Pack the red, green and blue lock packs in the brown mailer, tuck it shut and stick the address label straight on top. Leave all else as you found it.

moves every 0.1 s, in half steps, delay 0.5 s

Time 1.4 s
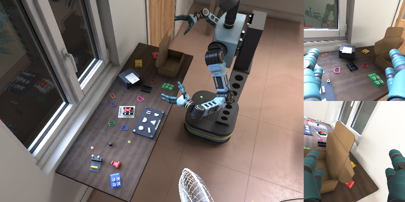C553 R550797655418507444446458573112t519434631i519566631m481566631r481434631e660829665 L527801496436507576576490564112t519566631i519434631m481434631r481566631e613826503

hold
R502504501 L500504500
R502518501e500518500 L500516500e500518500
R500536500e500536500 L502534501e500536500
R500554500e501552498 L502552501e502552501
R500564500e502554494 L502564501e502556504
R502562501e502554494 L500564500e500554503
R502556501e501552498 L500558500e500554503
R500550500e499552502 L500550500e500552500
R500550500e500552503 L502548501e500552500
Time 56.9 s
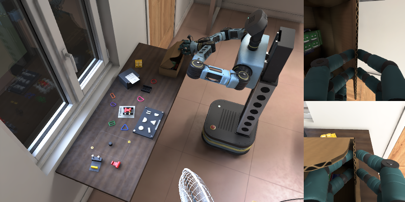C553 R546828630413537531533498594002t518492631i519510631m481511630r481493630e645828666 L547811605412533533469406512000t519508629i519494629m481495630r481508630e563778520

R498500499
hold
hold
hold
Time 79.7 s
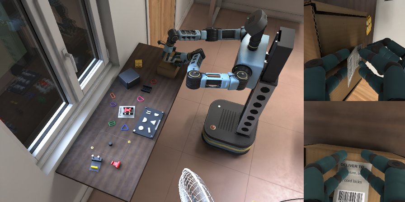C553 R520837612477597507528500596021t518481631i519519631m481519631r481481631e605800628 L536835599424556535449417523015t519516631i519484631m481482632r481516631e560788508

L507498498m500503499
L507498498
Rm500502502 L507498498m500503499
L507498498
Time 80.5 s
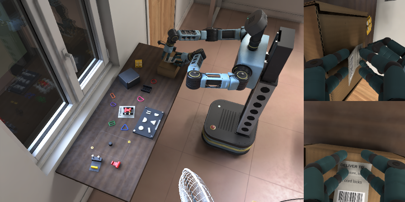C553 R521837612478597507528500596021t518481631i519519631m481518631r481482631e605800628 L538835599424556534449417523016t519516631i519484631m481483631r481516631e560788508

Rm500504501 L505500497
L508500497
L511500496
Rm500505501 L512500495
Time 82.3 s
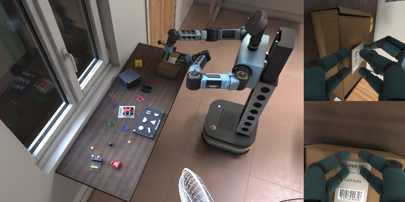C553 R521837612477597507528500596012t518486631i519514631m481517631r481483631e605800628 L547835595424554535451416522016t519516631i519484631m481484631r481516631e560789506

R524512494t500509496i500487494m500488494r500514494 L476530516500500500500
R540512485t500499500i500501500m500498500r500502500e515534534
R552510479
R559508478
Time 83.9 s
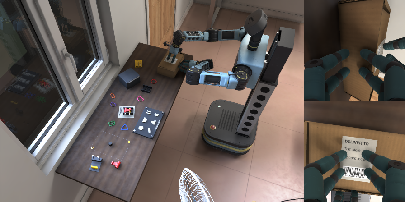C553 R529836608478597507529500596023t518480631i519520631m481526631r481474632e609808635 L551849596420547536457412519017t519517631i519484631m481484631r481516631e561791517

R541510483
Rr500499501
Rm500501502
Rm500502502
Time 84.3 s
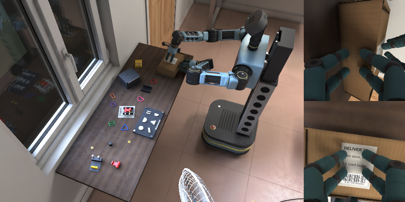C553 R529838608477597507528500596023t518480631i519520631m481521630r481480630e608807634 L551849596420547536457412519016t519516631i519484631m481484631r481517631e561791517

Rm500503502r500497502
R504504498 L503498500
R503484500m500504502r500496502e496486505 L512496495
R505458504500500503500t500494500i500506500m500511502r500490501e498484506 L523490488496504502500t500507500i500493500m500493500r500506500e500482503
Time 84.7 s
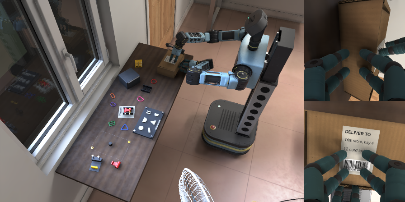C553 R535838606477597507528500596023t518480631i519520631m481518630r481482630e610811637 L551849596420547536457412519016t519516631i519484631m481484631r481516631e561791517

R518434529504496514500t500492500i500508500m500513501r500488500e510484538 L530468475476524506500t500509500i500491500m500491500r500509500e501442480
R535424554506492524500m500508499r500492499 L527444463454548513500e502402452
R553432573508490528500t500496500m500503499r500497499 L514430451435566517500
R565444575508492528500e559504602 L502428446428572519500
R571456570507492525500e568504599 L489432443426574518500
R577462567506492524500e574506591 L485436442426574518500
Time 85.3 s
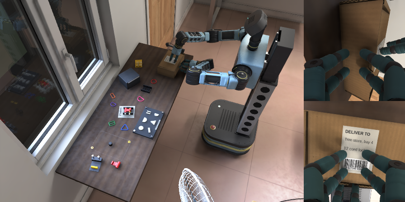C553 R535836606477597507528500596025t518479631i519521631m481521632r481479632e610810637 L553849596420547536457412520018t519517631i519483631m481483631r481517631e561790517

R578464566506492521500e578510578 L482434442427574516500e556432379
R575464563506492521500e577508570 L481438446432570517500e549464392
R551476545 L488456463453550512500e532490427
R527488524
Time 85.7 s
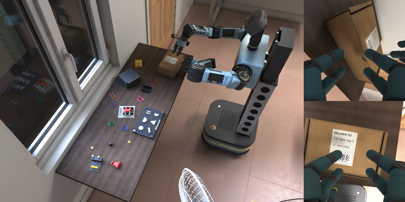C553 R541825614464593508524501597039t518472631i519528631m481529631r481471631e616811650 L556840590427553544473419552033t519525631i519476631m481476631r481525631e563772506

R508498507502500501500 L500492494
hold
hold
hold
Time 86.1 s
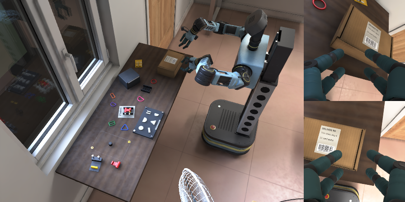C553 R553818626450586509520500598040t518472631i519528631m481529631r481472631e630812665 L553830580441566547511449586033t519525631i519475631m481475631r481525631e572758485

R503498500
hold
hold
hold
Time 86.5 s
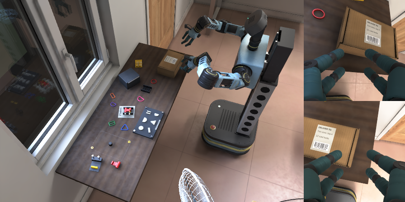C553 R557816630446584510518500598040t518472631i519528631m481529631r481472631e633812668 L552826576447571546528464589033t519525631i519475631m481475631r481525631e574757481

hold
hold
hold
hold
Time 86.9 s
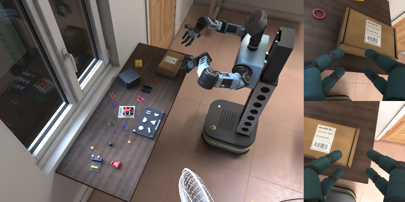C553 R557816630446584510518500598040t518472631i519528631m481529631r481472631e633812668 L552826576446571546528464589033t519525631i519475631m481475631r481525631e574757481

hold
hold
hold
hold
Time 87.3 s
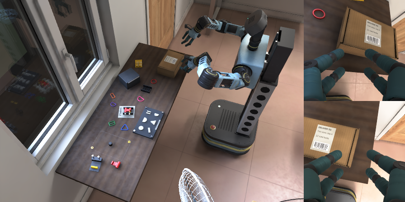C553 R557816630446584510518500598040t518472631i519528631m481529631r481472631e633812668 L552826576446571546528464589033t519525631i519475631m481475631r481525631e574757481

done
